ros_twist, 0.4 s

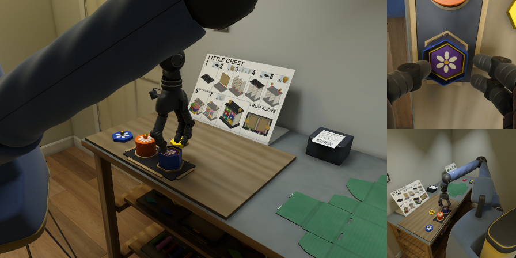R 553 -61 99, 0 1 -100, 88 48 0, 54, tips 0 -39 177, 15 37 178, -15 37 178. Base. Camera 300 -876 545, 33 84 -42, 93 -36 2

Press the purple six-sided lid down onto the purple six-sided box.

twist: {linear: {x: 0.025, y: 0.015, z: -0.020}, angular: {x: 0.00, y: 0.00, z: 0.00}}
gripper: {position: 0.053}
thumb: {thumb_x: 0.000, thumb_y: 0.000, thumb_z: 0.000}
index: {index_x: 0.000, index_y: 0.000, index_z: 0.000}
middle: {middle_x: 0.000, middle_y: 0.000, middle_z: 0.000}
cmd_vel: {linear: {x: 0.000, y: 0.000}, angular: {z: 0.000}}
